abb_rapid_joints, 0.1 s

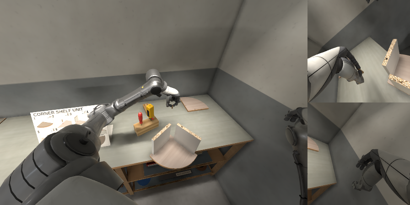R joints 36 23 -12 121 4 -92 21, 691 -251 360, 42 -13 -90, 91 9 41, 48, tips 13 19 134, 25 83 135, 7 83 136, -11 84 131. L joints 31 50 -16 122 63 -82 7, 612 253 273, 5 -3 -100, -74 67 -6, 0, tips 18 -41 122, 19 -60 124, 7 -48 68, -11 -47 60. Torso joints 826. Base. Head 36 39. Camera 126 51 716, 63 45 -63, 58 -81 0
T_ROB_R: MoveAbsJ [35.8,22.6,-12.4,120.8,4.3,-92.3,20.6], vmax, fine, tool0;
T_ROB_R: g_MoveTo 48.3;
T_ROB_R: Set_thumb [13.3,18.5,134.0];
T_ROB_R: Set_index [25.2,82.8,135.5];
T_ROB_R: Set_middle [6.9,83.4,135.5];
T_ROB_R: Set_ring [-11.1,83.7,131.4];
T_ROB_L: MoveAbsJ [31.3,49.7,-16.1,121.9,62.8,-81.6,7.4], vmax, fine, tool0;
T_ROB_L: g_MoveTo 0.0;
T_ROB_L: Set_thumb [18.1,-41.0,122.2];
T_ROB_L: Set_index [19.0,-60.3,123.7];
T_ROB_L: Set_middle [7.4,-48.4,67.9];
T_ROB_L: Set_ring [-10.9,-46.7,59.8];
Set_torso [825.9];
Set_base [0.0,0.0,0.0];
Set_head [35.6,38.7];

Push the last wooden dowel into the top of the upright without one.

T_ROB_R: g_MoveTo 48.5;
T_ROB_R: Set_thumb [13.2,18.8,134.3];
T_ROB_R: Set_ring [-11.1,83.1,131.4];
T_ROB_L: MoveAbsJ [33.3,47.1,-19.7,125.9,63.0,-83.1,9.3], vmax, fine, tool0;
T_ROB_L: g_MoveTo 0.4;
T_ROB_L: Set_thumb [17.1,-47.2,120.1];
T_ROB_L: Set_index [19.8,-55.3,120.6];
T_ROB_L: Set_middle [7.4,-48.5,67.8];
T_ROB_L: Set_ring [-10.9,-46.8,59.7];
Set_base [0.2,0.1,0.0];
Set_head [35.5,38.7];
